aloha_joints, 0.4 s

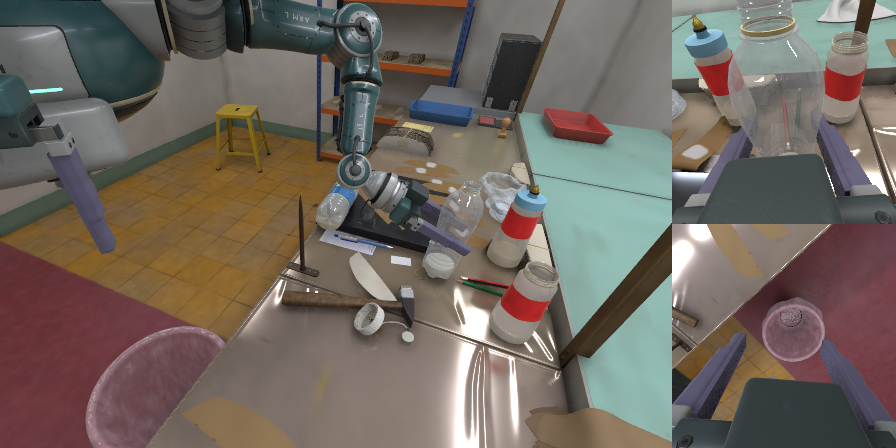R joints 92 4 -76 91 -88 104 -92, 294 23 1017, 0 0 -100, 0 -100 0, 80. L joints 50 88 -109 105 -16 -66 141, 274 567 866, 55 73 -41, 79 -62 -4, 57. Torso joints 556. Camera 583 174 1208, -73 34 -59, 39 92 4
[0.869, 1.544, -1.910, 1.826, -0.288, -1.152, 2.453, 0.71, 1.598, 0.065, -1.323, 1.591, -1.538, 1.820, -1.608, 1.00, 0.556]

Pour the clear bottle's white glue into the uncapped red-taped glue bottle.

[0.957, 1.652, -1.768, 1.949, -0.055, -1.195, 2.025, 0.68, 1.598, 0.065, -1.323, 1.591, -1.538, 1.820, -1.609, 1.00, 0.556]
